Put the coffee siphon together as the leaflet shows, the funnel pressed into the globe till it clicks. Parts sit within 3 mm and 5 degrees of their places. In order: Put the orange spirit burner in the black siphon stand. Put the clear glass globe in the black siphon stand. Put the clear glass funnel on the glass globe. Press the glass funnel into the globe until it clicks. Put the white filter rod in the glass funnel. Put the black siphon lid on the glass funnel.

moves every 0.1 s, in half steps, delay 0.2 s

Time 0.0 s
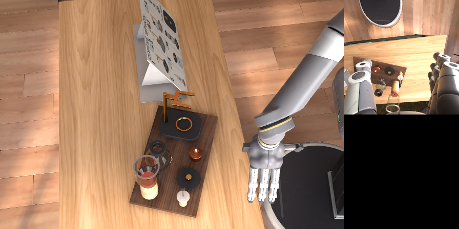C558 R559841413500600500495500400152t500408676i530590678m500590678r470590678e622727474

hold
Ri500503499r500503499
Ri500513494r500513494
Ri500520490r500520490
Ri500528482r500528482
Ri500522485r500522485
Ri500515489r500515489
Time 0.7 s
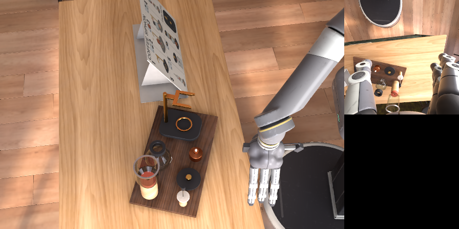C558 R559841413500600500495500400152t500408676i530605671m500590678r470605671e622727474

Ri500507494r500507494
hold
Rt500501500m500499500
R498502502498506500500t500509500m500491500
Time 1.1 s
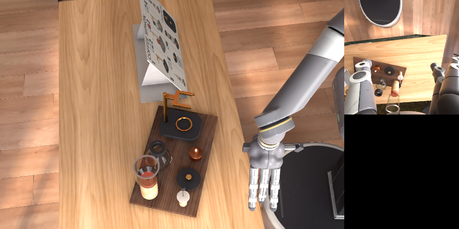C558 R559841413500600500495500400152t500407676i530623659m500590678r470623659e622727474

R497504505494514501500t500512500m500488500
R495506509490522502500t500511500m500489500
R492508513486528502500t500509499m500490499
R492510513484532500500t500508499m500489499
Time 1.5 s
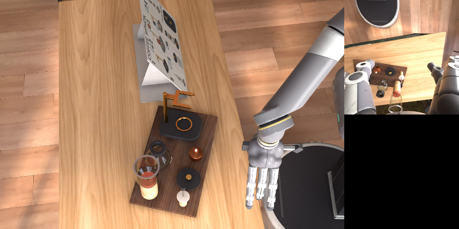C558 R558842413499600497488497401140t500417677i530620661m500580679r470620661e623727474

R492510513484534500500t500507500m500489500
R490510514484534502500t500506500m500488500
R492510513484534504500t500507500m500488500
R494510513484534504500t500508500m500488500
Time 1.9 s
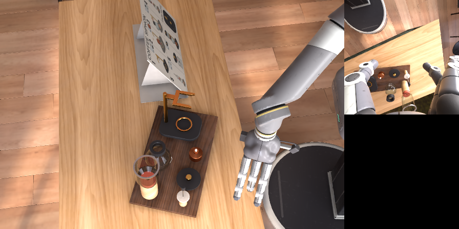C558 R556844416496599486464486408118t500426676i530620661m500567678r470620661e626725477

R492510511484532504500t500508500m500488500
R492510511484532504500t500509500m500488500
R492510513484534504500t500509500m500488500
R492510513484534504500t500509500m500495500
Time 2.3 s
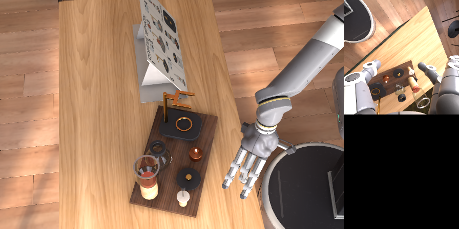C558 R555846418489597477444475421099t500432676i530620661m500554678r470620661e630724479

R494512513484532504500t500510500m500495500
R494512511487532506500t500510500
R494510511487534506500t500510500
R494510511485534506500t500510500
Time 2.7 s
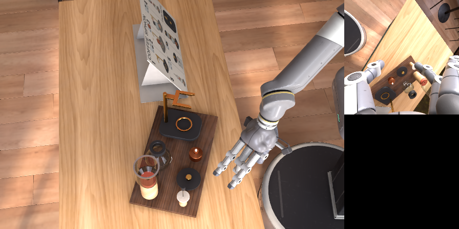C558 R552849421478593470425464444078t500444676i530620661m500544678r470620661e633723481

R492512513485534506500t500506499i500503497m500487498r500503497
R490514514487534506500t500503500i500505496m500499500r500505496
R490514512487532506500t500507499i500504496m500493499r500504496
R492514511487532506500t500502500i500503497m500506501r500503497
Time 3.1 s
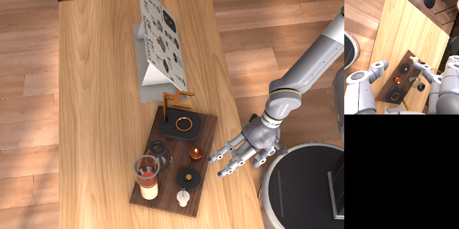C558 R550852423466588467415456470061t500453676i530620662m500537677r470620661e636722481

R490514516487534506500i500505496r500505496
R490514514487534506500i500505496r500505496
R488516514486534504500m500503500
R488516516486534504500
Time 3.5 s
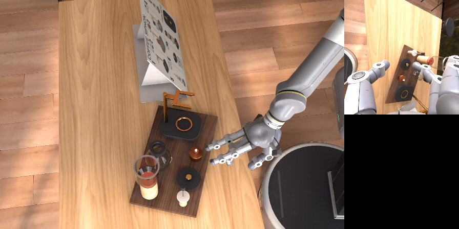C558 R548855426454583469413451498061t500456676i530620661m500541678r470620661e635722481

R488516516488534504500
R488518516488534504500
R486520516486534504500
R488514512490526502500
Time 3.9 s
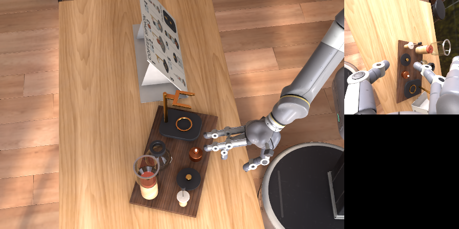C558 R545858429445579473417450522063t500456676i530625657m500543678r470625657e631723481

hold
hold
hold
R498500502498502502500
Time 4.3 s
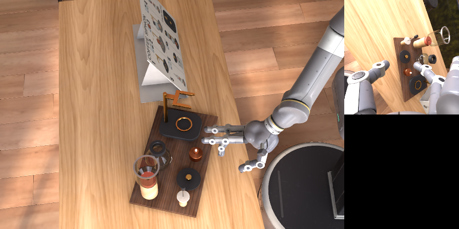C558 R543861432440577479423451541064t500456676i530625657m500543678r470625657e627725481

R493508509494514501500
R488516516488528502500
R484520517486534502500
R483520519486534502500
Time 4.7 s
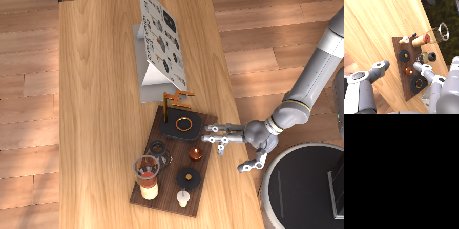C558 R542862433438576481427452548064t500456676i530625657m500543678r470625657e625725481

R483520519486534502500
R484520517486534502500
R484520517486534504500
R484518517486534504500
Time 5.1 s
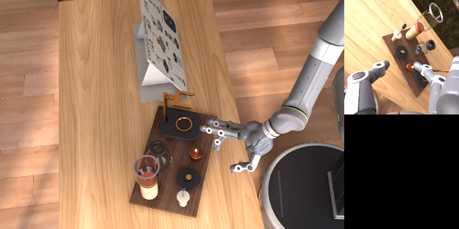C558 R538866437433573489441457568064t500456676i530625657m500543678r470625657e618728480

R484518517486534504500
R484518517488534504500
R484518517489534506500
R484518517487534506500
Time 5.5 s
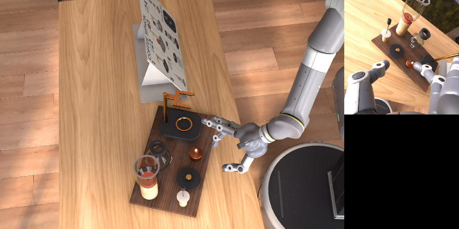C558 R534870441429571500466465587064t500456676i530625657m500543678r470625657e610733478

R486518516487534506500
R484516515489536508500
R484516515491536507500
R486518514489534508500
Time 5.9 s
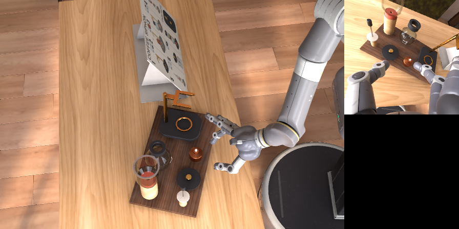C558 R531874445428568512492474596064t500456676i530625657m500543678r470625657e603737475

R486518514489534508500
R486516514491534507500
R484516513491534509500
R486516512489534510500
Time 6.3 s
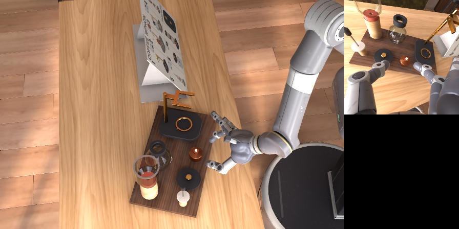C558 R527878449430566526519482597064t500456676i530625657m500543678r470625657e597743470

R486516514491534509500
R486516514491534509500
R486514512493532509500
R488512512493528509500
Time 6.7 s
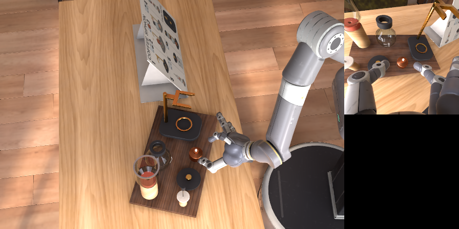C558 R524882452434564540545492589064t500456676i530625657m500543678r470625657e593749465

R491510509495522507500
R495506507499514504500
R496504503498508502500
R498502502498504502500
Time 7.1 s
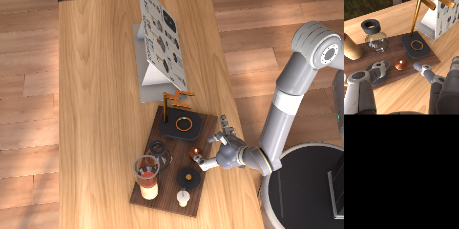C558 R522884455439562549562499579064t500456676i530625657m500543678r470625657e589754460

hold
hold
hold
R494518503500502500500e484518502
R491538505500504500500
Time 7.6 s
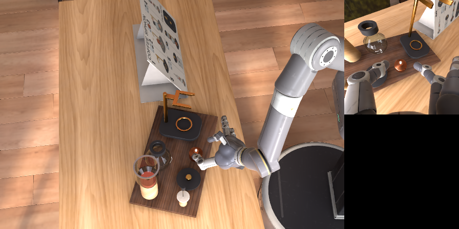C558 R521885455439562550564500577064t500456676i530625657m500543678r470625657e589755459

R487548510500504500500
R485548510
R486546512500502500500
R484544515t500501500m500499500
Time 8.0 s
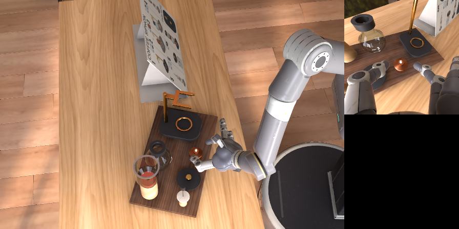C558 R520890456440562552566500576064t500456676i530625657m500543678r470625657e584761459

R486536512t500504499i500499501m500494499r500499501
R491524509t500501500i500500499m500499500r500500499
R497512507i500500499r500500499
Ri500501499r500501499
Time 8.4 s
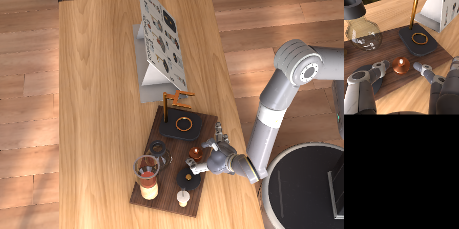C558 R516901459441561553567500575062t500456676i530625657m500541678r470625657e579769457

Rm500501500
Rt500504500m500496500
Rt500512500m500488500
Rt500512500
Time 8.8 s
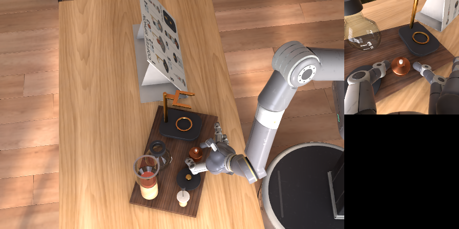C558 R516903460441561553567500575061t500457676i530625656m500541678r470625656e579770457

Rt500502500i500499501m500498500r500499501
Rt500503499i500496503m500494498r500496503
Rt500508497i500493506m500486495r500493506
Rt500512496i500493506m500481494r500493506
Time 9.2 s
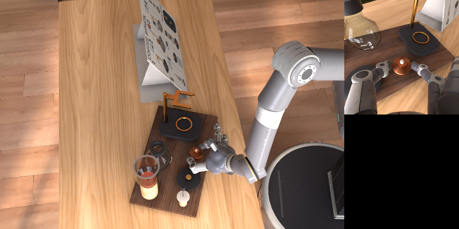C558 R516903460441561552566500575045t500465676i530625657m500533678r470625657e579770457

Ri500492506m500483495r500492506
Rt500514497i500492506m500481495r500492506
Rt500513497i500492506r500492506
Ri500492505r500492505
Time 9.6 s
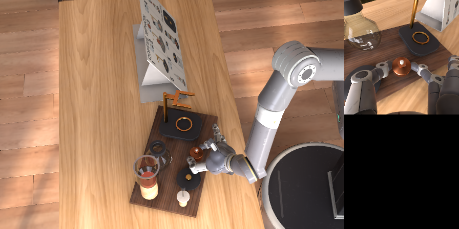C558 R516903460441562552567500575043t500466675i530617663m500532677r470617663e579770457

R500496500i500492505m500480495r500492505
R500478500i500492505r500492505
R499456504500502500500i500492505r500492505e513468518
R495436519500512500500i500492504r500492504
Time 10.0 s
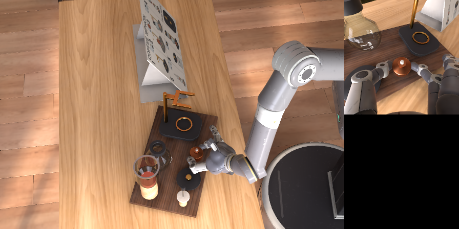C558 R516902460441561552566500575043t500466675i530607670m500532677r470607670e579770457

R487424536500522500500
R483424545500530500500
R481434549500534500500i500497501r500497501
R479450546500536500500
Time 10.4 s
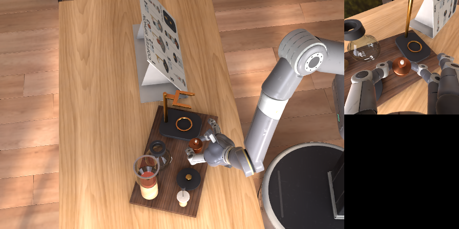C558 R515892463444562556571500571043t500466675i530599675m500532677r470599675e583761462

R478468542502538500500
R477492536502536500500
R479514534500536500500
R480534540500536500500e460560504
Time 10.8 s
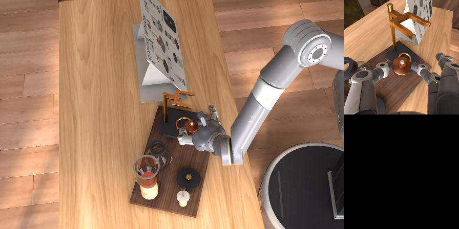C558 R510878475463562569588500547043t500466675i530595676m500532678r470595676e584758465

R479550548502534500500
R481558547502530500500
R486554541500524502500
R492538529500516502500
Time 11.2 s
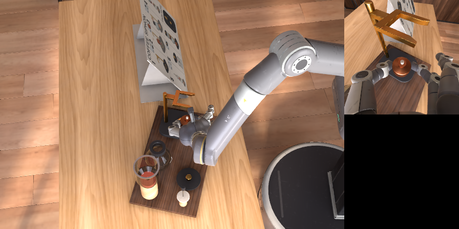C558 R506885484484562577598500521043t500466675i530595676m500532678r470595676e576771465

R495524519500510500500
R498514510
R499508506498502500500
hold
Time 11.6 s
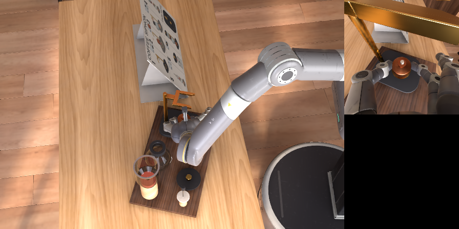C558 R504894490494561579600500507043t500466675i530595676m500532678r470595676e571782466

R500500500
hold
hold
R502504500
R502508500
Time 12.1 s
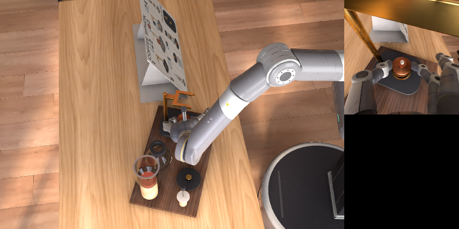C558 R504895491496562578600500506043t500466675i530595676m500532678r470595676e570783467

R502510500
R500510500
R500510500
R500510500500500498500
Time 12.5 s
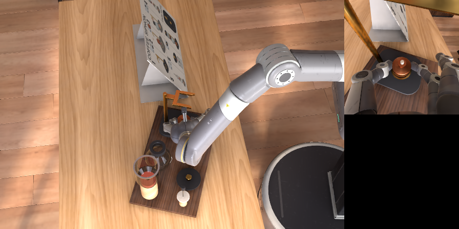C558 R504897491496562578600500506043t500466675i530595676m500532678r470595676e570784467

R500506500
R502504500500500500500
hold
R500500500
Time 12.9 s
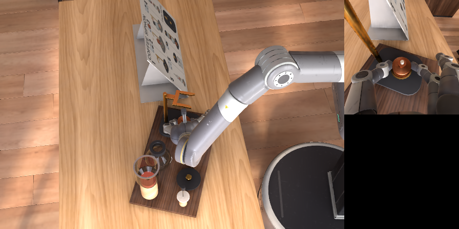C558 R504899491496562578600499506043t500466675i530595676m500532678r470595676e569785466

Rt500509498m500485496
Rt500503499m500495499
Rt500499500m500501500
Rt500498500m500502500
Rt500497500m500503500
Rt500496500m500504500
Rt500493500i500514493m500506500r500514493
Rt500495500i500520489r500520489
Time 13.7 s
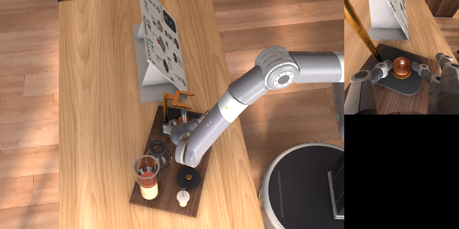C558 R504899491496562578600499506048t500463675i530595676m500535678r470595676e569785466

Ri500522486r500522486
Ri500515489r500515489
Ri500511491r500511491
hold
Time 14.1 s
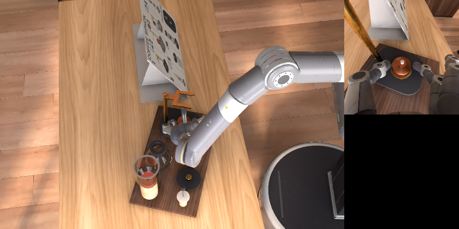C558 R504899491496562578600499506058t500458675i530615665m500540678r470615665e569786466

Rt500499501
Ri500502498r500502498
hold
R500498498
R501482482
R502462463t500496500m500504500
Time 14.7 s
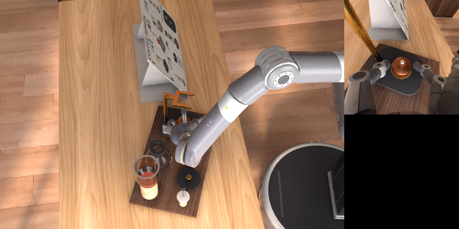C558 R504899491496562578600499506060t500457676i530624657m500540678r470624657e569786466

R508446448500498500500t500494500m500506501
R516438443500494500500
R531438441496484499500m500504500
R544440443494474499500e543414504
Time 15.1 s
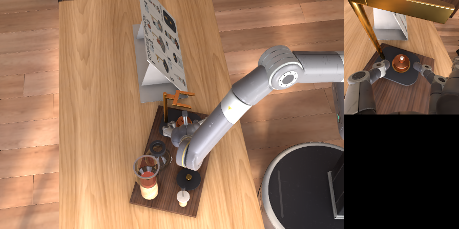C558 R505892484495562578600499507065t500455676i530624657m500543678r470624657e572781463

R540446447494468499500
R527456451496466499500
R513466453495464497500
R505472457497464496500
